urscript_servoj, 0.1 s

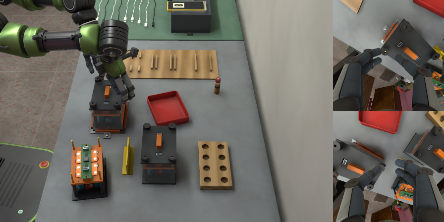R joints -4 36 61 30 -113 52, 670 -133 161, 19 0 -98, 72 -68 14, 30, tips 0 -24 146, 12 23 146, -12 23 147. L joints -25 15 92 15 -69 156, 561 -31 149, 1 0 -100, 67 -74 1, 29, tips 0 24 145, 12 -23 146, -12 -22 146. Torso joints 783. Base. Camera 983 -1060 1004, -14 71 -69, 98 19 0
servoj([-0.0662, 0.6301, 1.0706, 0.5227, -1.9718, 0.9112]) # right
rq_move(195) # right
set_thumb([0.000, -0.024, 0.146]) # right
set_index([0.012, 0.023, 0.146]) # right
set_middle([-0.012, 0.023, 0.147]) # right
servoj([-0.4349, 0.2608, 1.5976, 0.2691, -1.2041, 2.7308]) # left
rq_move(196) # left
set_thumb([0.000, 0.024, 0.145]) # left
set_index([0.012, -0.023, 0.146]) # left
set_middle([-0.012, -0.022, 0.146]) # left
set_torso([0.783])
set_base([0.000, 0.000, 0.0000])

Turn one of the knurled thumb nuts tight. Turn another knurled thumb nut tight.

servoj([-0.0487, 0.6654, 0.9834, 0.6302, -1.9548, 1.1611]) # right
set_middle([-0.012, 0.022, 0.147]) # right
set_index([0.012, -0.022, 0.146]) # left
